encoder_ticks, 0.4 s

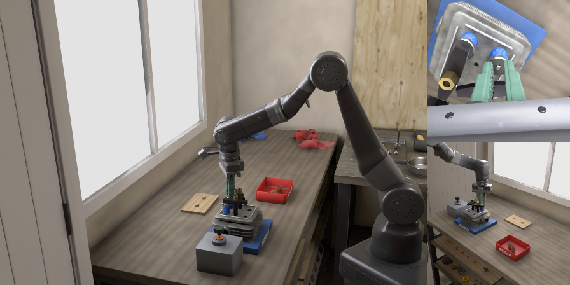R joints -42 37 78 0 65 -26, 494 303 148, 0 0 -100, 93 -38 0, 13. Torso joints 438. Base. Camera -633 1105 785, 79 -52 -31, -56 -83 -4
1572,2470,2937,2051,2785,1751,13,438,0,0,2048

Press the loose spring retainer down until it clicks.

1572,2473,2940,2051,2779,1751,13,438,0,0,2048
